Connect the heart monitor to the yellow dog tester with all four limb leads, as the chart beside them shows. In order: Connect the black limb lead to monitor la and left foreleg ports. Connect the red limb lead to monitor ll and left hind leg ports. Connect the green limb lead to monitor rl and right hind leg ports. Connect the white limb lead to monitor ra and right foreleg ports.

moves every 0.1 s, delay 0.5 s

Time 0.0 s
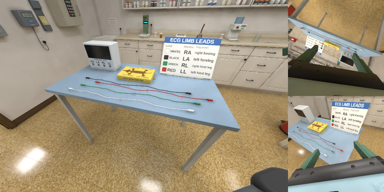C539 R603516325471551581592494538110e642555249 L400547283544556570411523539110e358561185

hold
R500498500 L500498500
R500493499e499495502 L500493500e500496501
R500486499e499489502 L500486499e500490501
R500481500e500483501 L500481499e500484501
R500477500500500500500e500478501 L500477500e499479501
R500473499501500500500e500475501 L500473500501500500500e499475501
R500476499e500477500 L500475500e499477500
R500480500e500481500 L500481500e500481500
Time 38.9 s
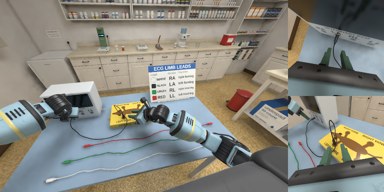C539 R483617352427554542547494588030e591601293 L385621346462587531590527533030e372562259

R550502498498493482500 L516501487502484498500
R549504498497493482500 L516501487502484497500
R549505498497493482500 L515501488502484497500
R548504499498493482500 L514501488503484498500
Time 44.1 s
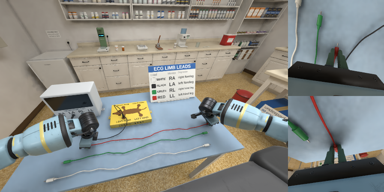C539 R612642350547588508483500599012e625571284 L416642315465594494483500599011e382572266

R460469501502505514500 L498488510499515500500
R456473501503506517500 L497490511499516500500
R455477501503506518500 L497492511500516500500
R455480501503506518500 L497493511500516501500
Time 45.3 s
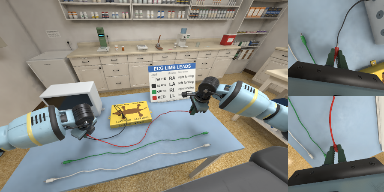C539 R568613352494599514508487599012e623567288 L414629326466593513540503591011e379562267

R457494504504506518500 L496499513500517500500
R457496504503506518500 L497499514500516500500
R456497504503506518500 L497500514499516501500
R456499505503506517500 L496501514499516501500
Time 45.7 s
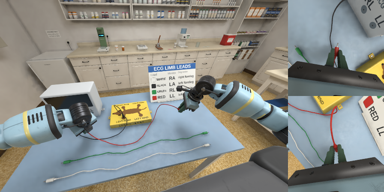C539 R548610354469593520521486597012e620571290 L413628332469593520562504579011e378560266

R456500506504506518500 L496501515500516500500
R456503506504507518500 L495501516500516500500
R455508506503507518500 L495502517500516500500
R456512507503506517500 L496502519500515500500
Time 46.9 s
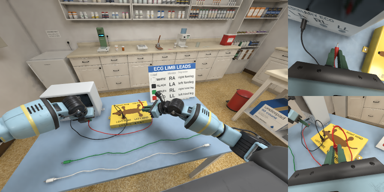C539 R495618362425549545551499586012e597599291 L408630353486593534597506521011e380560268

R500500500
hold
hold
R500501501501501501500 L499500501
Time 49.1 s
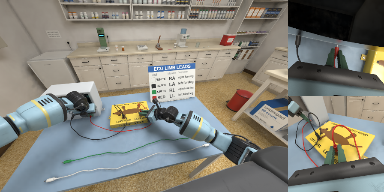C539 R493628364424546546551499586012e594603290 L406631363487594533598507518011e387561275

R500515502 L498500511
R500515501 L498500510
hold
hold
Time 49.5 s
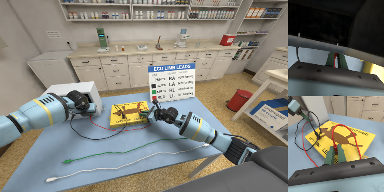C539 R493629365424544547552498586012e593604290 L406631364488594532598507517011e388562276

R500510501 L499500507
R500506501 L499500504
R500502501 L500500502
R500499501 L500500500
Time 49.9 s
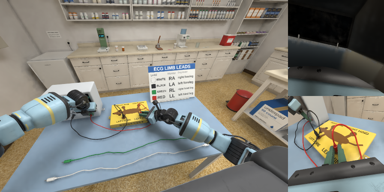C539 R493630365423544547552498586012e593604290 L405631365488594531598507517011e389562277

R500498501 L500500499
hold
R501497501
L501500499
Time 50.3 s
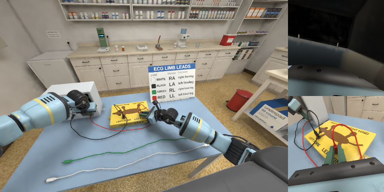C539 R493630364424545547552499586012e594604289 L406631364487594532598507518011e388561275

hold
hold
R501498501500501501518 L500500499500500500519
L500500500
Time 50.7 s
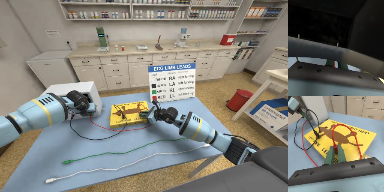C539 R493630364424547546551499586012e593604289 L406631364487593533598507518011e388561274

R501499501
R500502499 L501500500
R503496497 L501496497
R508488495 L502489492
R516481491500499498500 L503483484500498500500
R523476487500498496500 L505480477500495500500
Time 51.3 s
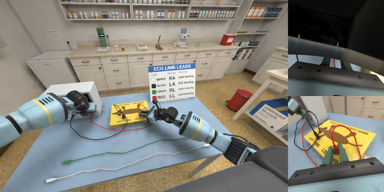C539 R493629364424546546552499585030e593604289 L406631364487593534598507518030e388561275

R531475484499497492500e533474500 L505483470500490500500
R537477482498495488500 L504487466500486500500e483489485
R538484483498494485500 L502492468501484500500e486491487
R536490485498493484500 L501495471501484500500
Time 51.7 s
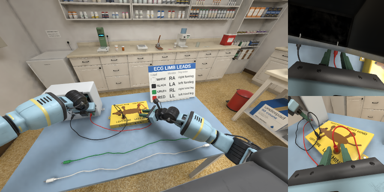C539 R496626363425546546552499585030e598602288 L407628361487593533598507518030e384559272

R535496486498492483500 L501499473500484499500
R534498487498492483500 L501498476500483499500
R532501487498493483500 L501499477500483500500
R532502489498493482500 L500500477500484500500
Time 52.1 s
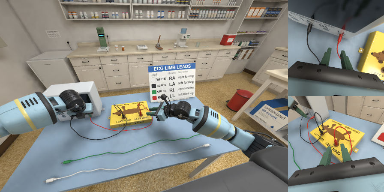C539 R510615355429557542547494588030e612589287 L408621348482593532594507534030e377554266

R531503490498493482500 L500501478501484500500
R530504490497493483500 L500501479501484500500
R531505490497493483500 L499502479500484500500
R531505490498493483500 L499502479500484500500
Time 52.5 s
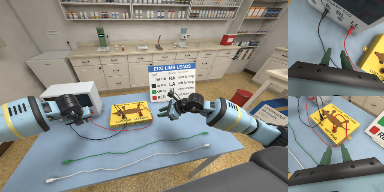C539 R525613349442575533535486593030e620579286 L408619337475593528582505556030e374554263

R531506490498494483500 L500502480501484500500
R530506491498494483500 L500502481501484500500
R530506492498493483500 L499503481500484499500
R530507492498493483500 L498503481500484499500
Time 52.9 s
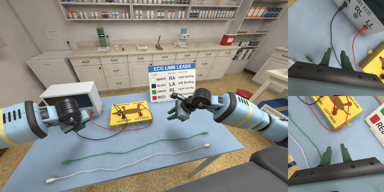C539 R538614344460589525520482596030e623573286 L408620327469592522566505575030e372555260

R530507492498493483500 L499503481501484500500
R530508492498493483500 L499504481501484500500
R530508492498494483500 L499505481501484500500
R530509492498494483500 L499505482500484500500
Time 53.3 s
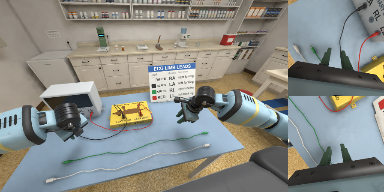C539 R552617340482597519506482598030e624570285 L408621318465592515546503589030e371556259

R530510493498493483500 L498505482500484500500
R530510493498493483500 L498507483501484500500
R528510494498494484500 L498508484501485500500
R526511495499495486500 L497508486500487500500e497502495
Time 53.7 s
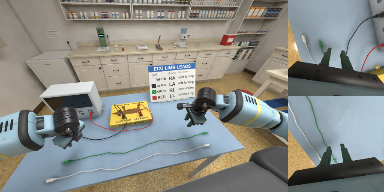C539 R565620336506599515491486599030e626568284 L407622310463592507523502597030e369558256

R522512497499496489500 L497509488500489500500
R518511498499496491500 L497509490501491500500
R513510499499497494500 L497509493500495500500
R508508499500499497500 L497507497500497500500
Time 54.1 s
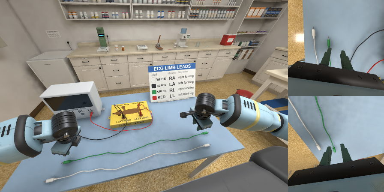C539 R578624332529595513479493597030e627568283 L406625302462592499498500600030e368561254

R504505500500500499500 L498505499
hold
R500501500
L500500500
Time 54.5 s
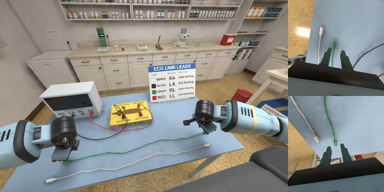C539 R587629331543589514472499596030e627569281 L405629297463592494483500599030e367562252

hold
hold
R503506502500503499493 L497507499500500499493
R506512504500507499500 L495513498
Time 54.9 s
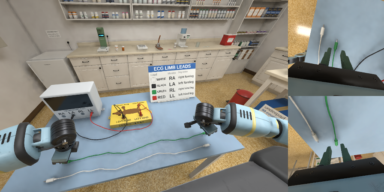C539 R589631331544589514471500596030e627569281 L404630297463592493481500598030e367563252

R508516504500507500500 L493518498
R510517504500505500500 L492519499
R509516503500503500500 L493517498
R506513502500502500500 L495513499
R503509501 L498510499
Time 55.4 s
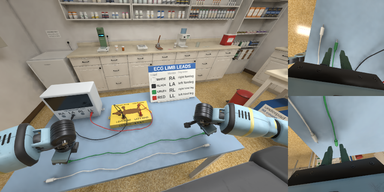C539 R590634332546588511476500597023e627570282 L403633296463593493481500598023e367564251

R501506500 L499506500
R500503500 L500503500
hold
hold
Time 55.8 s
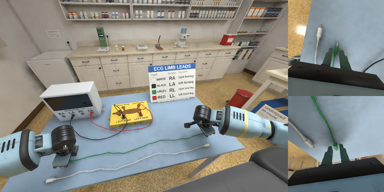C539 R594640333546588508482500598023e626572281 L400641296463593493481500598023e366567249

R500501500500500500477 L500502500500501500477
hold
L500502500500500500500
hold
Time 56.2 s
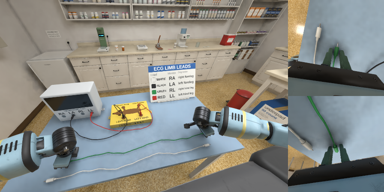C539 R594642333546588509482500598022e626573282 L400642296463593493481500598023e366567249

R498496500 L500497502500501500500
R495487501500500501500 L501489504499503500500
R488475504501501504500 L501481507499506500500
R479469507501503508500 L501480510499510501500
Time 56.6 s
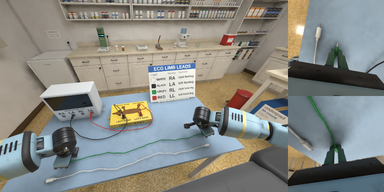C539 R594642333546588509482500598011e626573282 L400642296463593493482500598011e366567249

R470467510502504511500 L500483513499514501500
R463469515502505515500 L499487516498516501500
R460473517502506517500e490497514 L498490517498516501500
R460478518503507518500e489498514 L498492516499516501500
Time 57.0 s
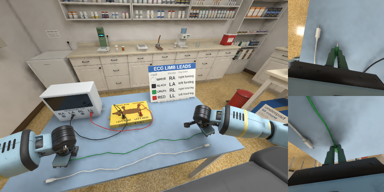C539 R592636334544589509483499598011e626571282 L401638297463593494487501599011e366565249

R461481518503507518500 L498493516499516501500
R461484518503506518500 L497494517499517501500
R461486520503506517500 L497495517498517501500
R461487520503506517500 L497497517498516501500
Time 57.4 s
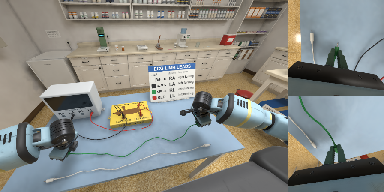C539 R576623340525596510491492599011e623570287 L400631304461592501509503600011e367562252

R462488520504506518500 L497497518499516501500e502493504
R462490519504506518500 L497497517499517501500e501492504
R462491519503506518500 L497497518499517501500
R462493520503506518500 L497500517498516501500
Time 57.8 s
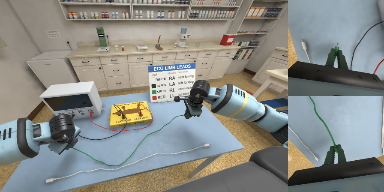C539 R559615348500599513504487599011e618571292 L399629311461592509534506594011e367560253

R462492521503507518500 L497498519499516501500
R462495521503507518500 L497500518499517501500
R461496521504506518500 L497500519499517501500
R461497521504506518500 L497500520498516501500
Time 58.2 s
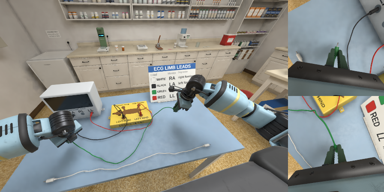C539 R542610357475595519517485597011e612575296 L398627318462591516557509582011e368557255

R461499522503506518500 L497500521498516501500
R461501522503506518500 L496501521499516501500
R460505523504507517500 L496502522499517501500
R460507524504507517500 L496502523499517501500
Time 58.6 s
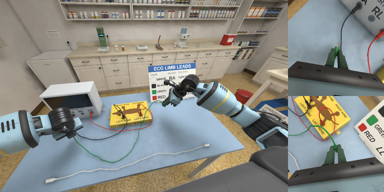C539 R526608367453584527530487594011e605580299 L397627327466591524575511565011e369556256

R461513522503506517500 L496503524499516501500
R465518521503505515500 L496504524499514501500
R471521517503504511500 L496504524499512501500
R479521513502503506500 L496504523499509501500
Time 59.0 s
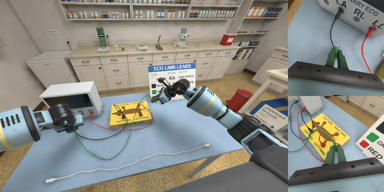C539 R508608377436567536542492590011e594588301 L395628336471591529589514544011e370555258

R487519508501502503500 L497504519500506501500
R493515504 L498503513500503500500
R497509502 L498502508500502500500
R498504501 L499501504
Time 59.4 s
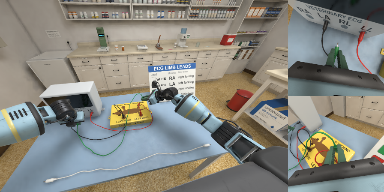C539 R493615386426550544550498587011e581596301 L393629347476591533596516523011e374556262

R499502500500500500500 L500501501
hold
hold
L500500500
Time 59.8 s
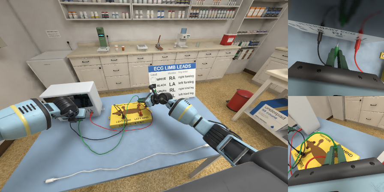C539 R489622388425548546551499586011e576599301 L392630353478591534597517517011e377557266

hold
R500501500 L500500501
R500502500500500501500 L500500503
R500503500 L499500504499499500500
R500503500500500501500 L499500504
R499503500 L499500504
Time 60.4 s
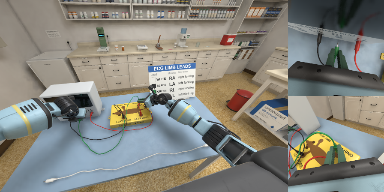C539 R489622388425548546551499586011e576599301 L392631354478591534597517517011e377558266

R499504500500500501500 L499500504
R500504500 L499500504
R501505500 L499500505
R500505500 L499500505
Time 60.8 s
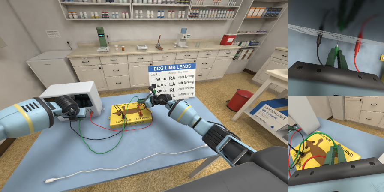C539 R489623388424547545551500586011e575599301 L392631355478592533597517518011e379558267

R500505500 L500500505
R500505499 L499499505
R500507500 L499500506
R500508501 L499500506
